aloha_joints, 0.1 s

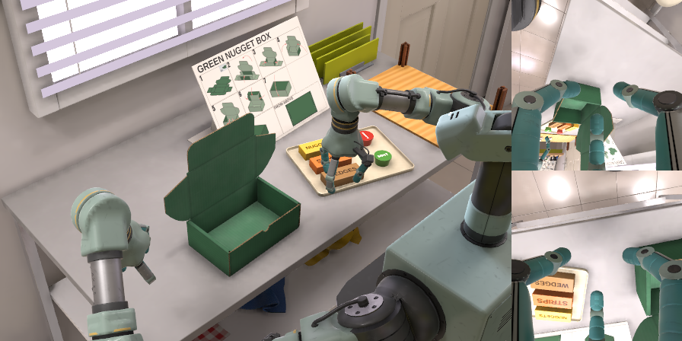R joints 75 43 -67 103 130 -131 55, 493 -226 143, 0 0 -100, 65 76 0, 68, tips 0 -42 146, 36 21 147, -36 21 147. L joints 58 51 -27 100 131 -132 -38, 522 326 220, 24 -35 -91, 56 81 -16, 45, tips 0 30 146, 27 -15 147, -26 -15 147. Torso joints 411. Base. Camera -284 758 1164, 57 -53 -63, -68 -74 0
[1.018, 0.895, -0.479, 1.742, 2.289, -2.306, -0.664, 0.32, 0.000, 0.030, 0.146, 0.027, -0.015, 0.147, -0.026, -0.015, 0.147, 1.305, 0.748, -1.169, 1.801, 2.264, -2.291, 0.963, 0.48, 0.000, -0.042, 0.146, 0.036, 0.021, 0.147, -0.036, 0.021, 0.147, 0.411, 0.000, 0.000, 0.000]

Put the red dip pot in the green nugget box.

[1.013, 0.902, -0.473, 1.744, 2.291, -2.305, -0.668, 0.31, 0.000, 0.030, 0.146, 0.027, -0.015, 0.147, -0.026, -0.016, 0.147, 1.312, 0.746, -1.176, 1.810, 2.267, -2.292, 0.977, 0.48, 0.000, -0.041, 0.147, 0.036, 0.022, 0.147, -0.037, 0.021, 0.147, 0.411, 0.026, -0.045, 0.013]
